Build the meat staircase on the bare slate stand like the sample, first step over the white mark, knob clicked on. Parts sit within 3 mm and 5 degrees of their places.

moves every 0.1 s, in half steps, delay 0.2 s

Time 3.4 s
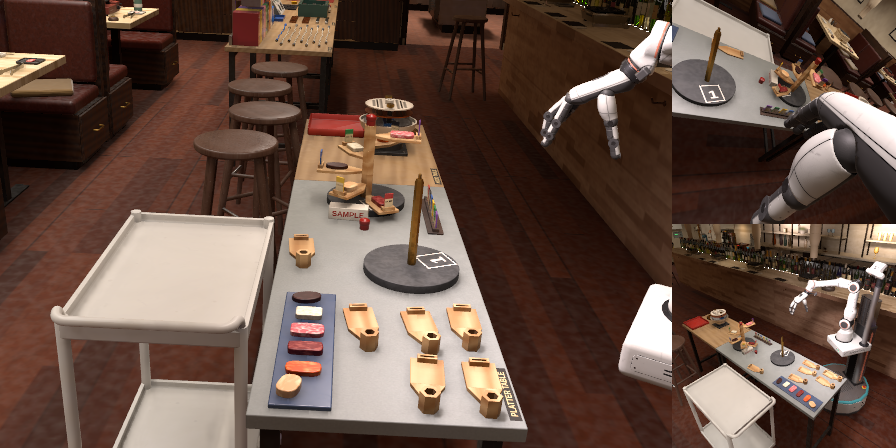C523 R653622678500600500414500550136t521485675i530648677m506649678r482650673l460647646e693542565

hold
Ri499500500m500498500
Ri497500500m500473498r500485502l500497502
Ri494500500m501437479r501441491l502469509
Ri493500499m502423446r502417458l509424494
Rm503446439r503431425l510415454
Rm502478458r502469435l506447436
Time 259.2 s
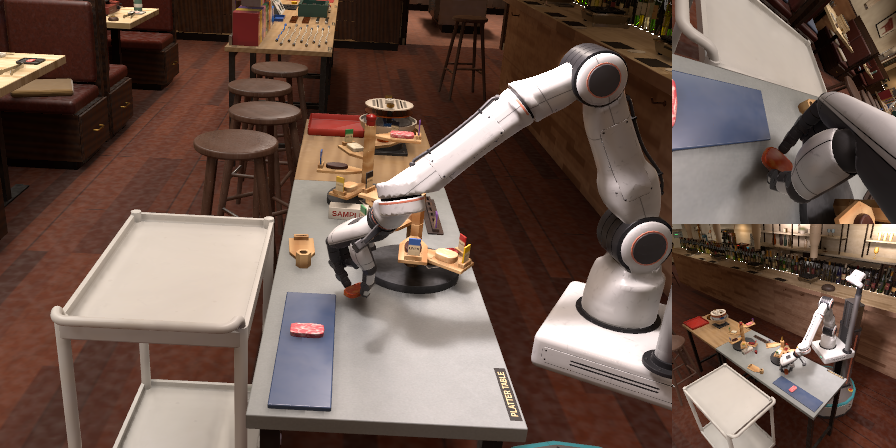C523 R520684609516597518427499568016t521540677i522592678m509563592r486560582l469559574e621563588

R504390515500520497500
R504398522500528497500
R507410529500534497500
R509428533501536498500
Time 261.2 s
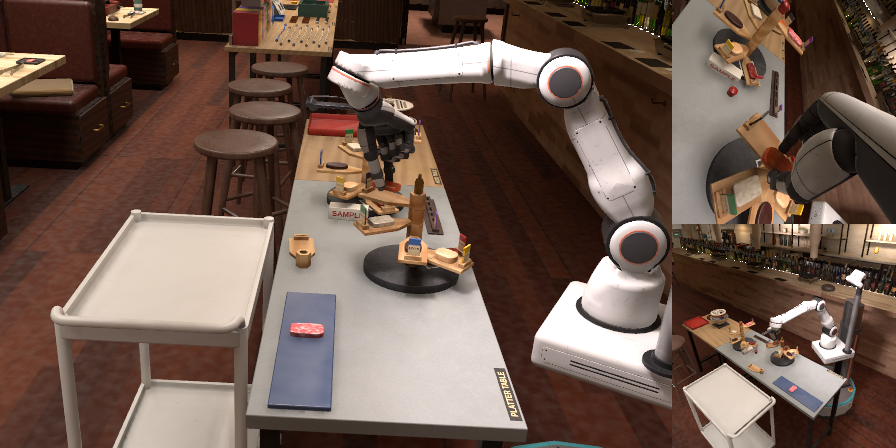C523 R535640654520597489544501590016t521540677i522592678m509563592r486560582l469559574e613568603

R501520533501516498500
R501510516
hold
hold
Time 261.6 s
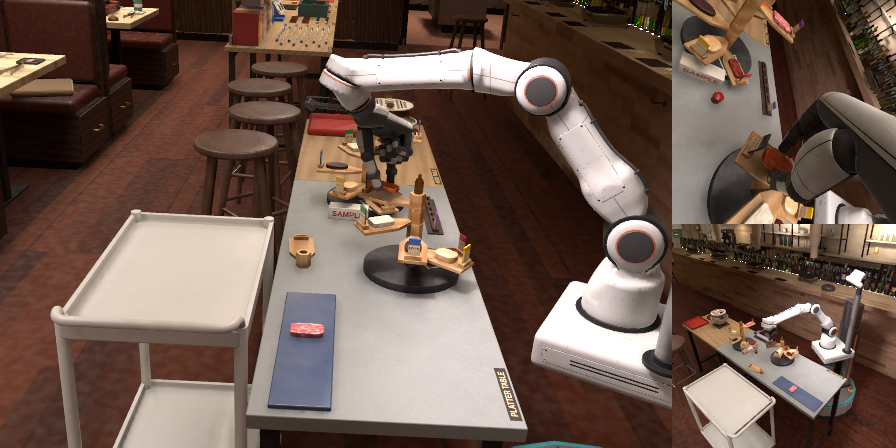C523 R536644664519597485559501581016t521540677i522592678m509563592r486560582l469559574e606574611

hold
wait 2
R503498500
R504500498
hold
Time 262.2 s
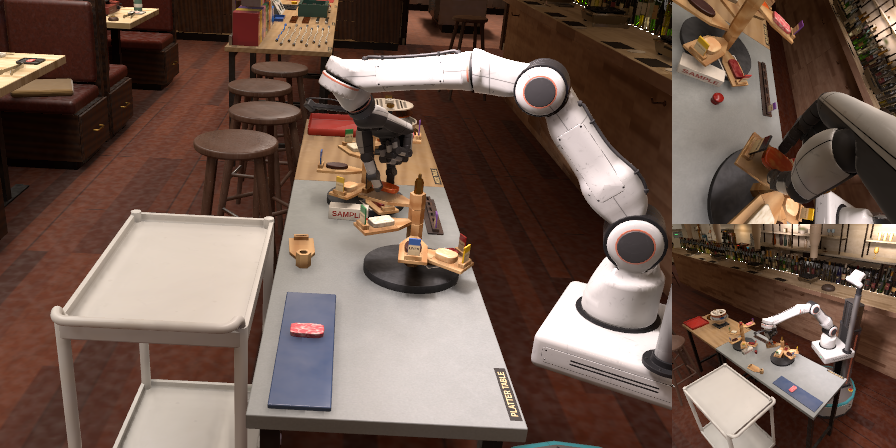C523 R536644664519597486559500581016t521540677i522592678m509563592r486560582l469559574e606574611

hold
hold
R502504501498502499500
R500512503497502498500t501506498i500495499
R500516503
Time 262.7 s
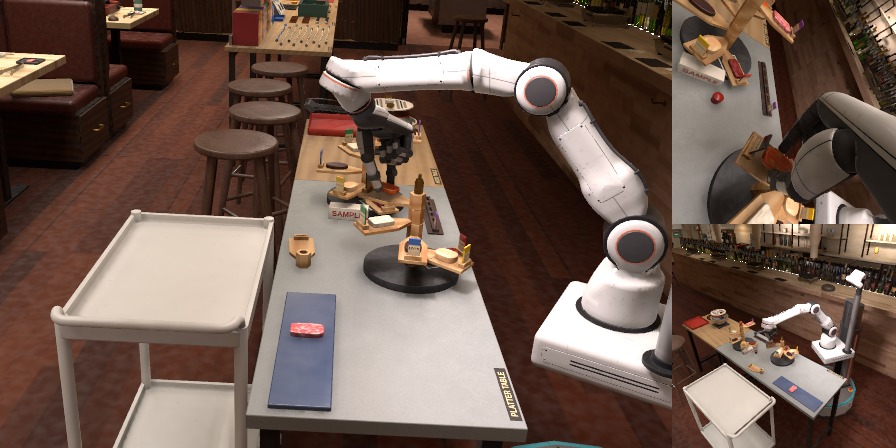C523 R536645664519597486559500581016t521540677i522592678m509563592r486560582l469559574e606574611

R502514501t501505499i500496499
R503508500t500501500i500498500
Rt500499501i501500500
Rt500499500i501501500
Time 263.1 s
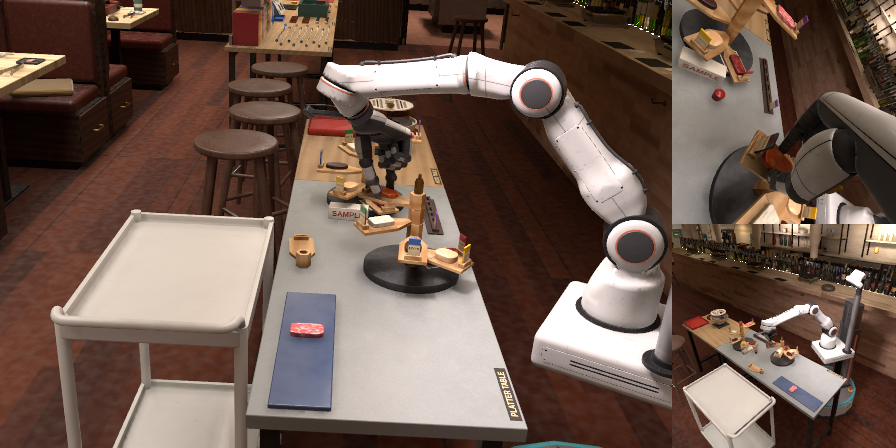C523 R535648664520597484560501580016t522540676i521593678m509563592r486560582l469559574e604576612

R503498500500502500500t500498500i501502500
Rt500498500i500503500
Rt500496500i500504500
Ri499505500
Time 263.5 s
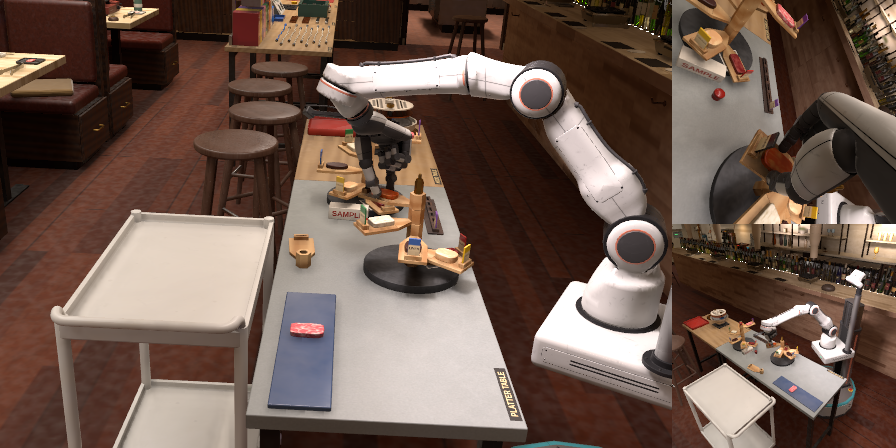C523 R535648664520597484560501580019t521538677i522594678m509563592r486560582l469559574e604576612

Ri499503500
R502496501i500501500
R502480501i500499500m500499506r500499503l501498503
R503464500502500501500t500501500m500500508r500500505l501497505
